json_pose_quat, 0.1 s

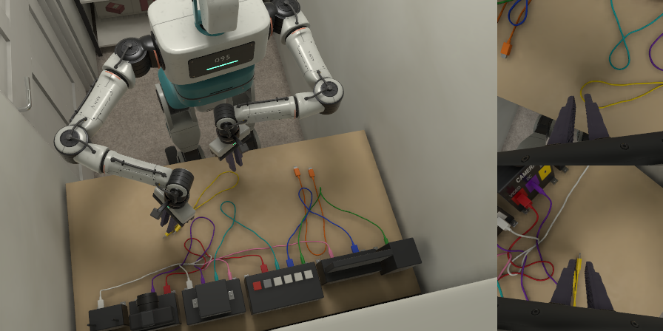R 490 -308 905, 12 -29 -95, -92 -39 0, 19. L 369 -34 895, 22 7 -97, 36 -93 1, 18. Base. Camera 867 -264 2255, -33 18 -93, 37 93 5
{"right": {"position": [0.490, -0.308, 0.905], "rotation": [0.089, 0.822, -0.546, 0.132], "gripper": 0.019}, "left": {"position": [0.369, -0.034, 0.895], "rotation": [0.016, -0.976, -0.184, -0.114], "gripper": 0.018}, "base": [0.000, 0.000, 0.000]}

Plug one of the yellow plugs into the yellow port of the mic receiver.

{"right": {"position": [0.491, -0.310, 0.904], "rotation": [0.088, 0.824, -0.544, 0.132]}, "left": {"position": [0.369, -0.033, 0.894]}}
